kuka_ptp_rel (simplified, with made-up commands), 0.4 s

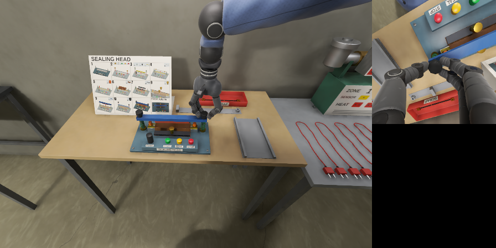R joints 122 32 -117 117 -70 19 116, 674 -131 120, 0 0 -100, 57 82 0, 22, tips 0 -23 176, 15 22 178, -15 22 178. Torso joints 603. Base. Head -4 43. Camera 138 -11 573, 72 -5 -69, -7 -100 0

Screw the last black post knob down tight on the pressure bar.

PTP_REL {A1 -0.20, A2 -0.06, A3 0.13, A4 -0.06, A5 -0.50, A6 -0.05, A7 0.89}
GRIP(7.4)
SET_index({index_x 0.0, index_y 1.0, index_z 0.7})
SET_middle({middle_x 0.0, middle_y 1.1, middle_z 0.5})
